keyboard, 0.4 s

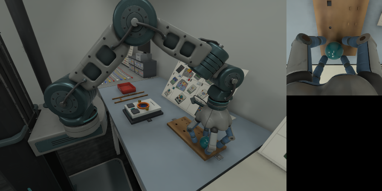R 235 383 363, 0 100 0, 95 0 -32, 63, tips 0 -41 158, 41 0 157, 0 41 157, -41 0 158. Base. Camera 1224, -1 45 90, 100 2 0

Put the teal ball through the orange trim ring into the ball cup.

> x15 thumb 0 7 0 index -6 0 0 middle 0 -5 0 ring 8 0 0
